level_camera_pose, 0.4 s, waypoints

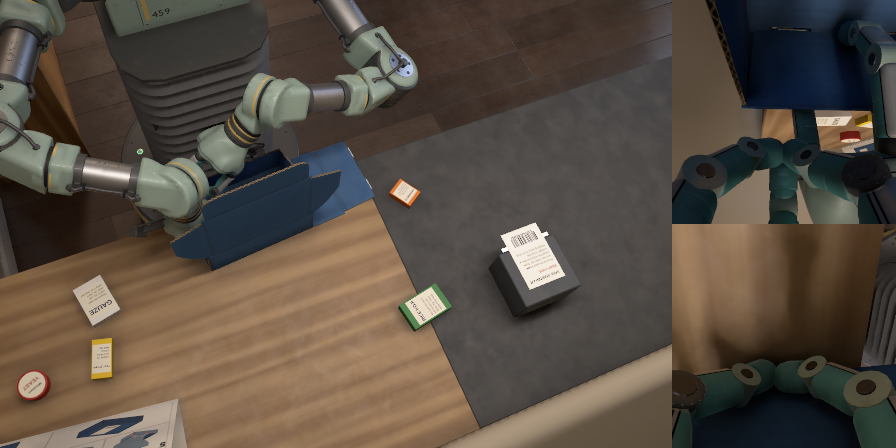R -195 1168 465, -2 100 5, 13 -5 99, 7, tips 0 -13 145, 7 -2 142, -12 7 145. L -203 1072 519, -64 68 -37, 73 37 -58, 0, tips 0 6 147, 6 -4 147, -7 -4 147. Base. Camera 2024, 6 92 39, 100 -6 0
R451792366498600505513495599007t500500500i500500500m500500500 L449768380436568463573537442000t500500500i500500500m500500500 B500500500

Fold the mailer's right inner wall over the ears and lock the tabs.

R451793366498600505514496599000t500501499i496502499m501496500 L448771379436567463573537442000t500495497i494504496m506504496
